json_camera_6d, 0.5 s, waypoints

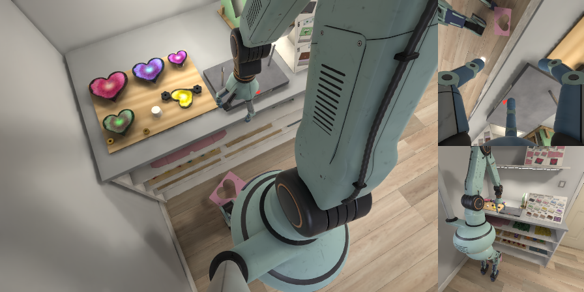R 67 -137 690, -1 36 93, -47 -82 31, 99, tips 0 -57 147, 50 29 146, -50 29 146. Base. Head -27 69. Camera 1535, 0 -36 -93
{"arm": {"position": [0.067, -0.137, 0.690], "rotation": [-0.882, 0.437, -0.178, -0.472, -0.824, 0.315], "gripper": 0.099, "thumb": [0.000, -0.057, 0.147], "index": [0.050, 0.029, 0.146], "middle": [-0.050, 0.029, 0.146]}, "base": [0.000, 0.000, 0.000], "head": [-0.467, 1.199]}

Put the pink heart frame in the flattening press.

{"arm": {"position": [0.067, -0.137, 0.690], "rotation": [-0.881, 0.437, -0.178, -0.472, -0.824, 0.314], "gripper": 0.099, "thumb": [0.000, -0.057, 0.147], "index": [0.050, 0.029, 0.146], "middle": [-0.050, 0.029, 0.146]}, "base": [-0.054, 0.000, 0.000], "head": [-0.466, 1.199]}
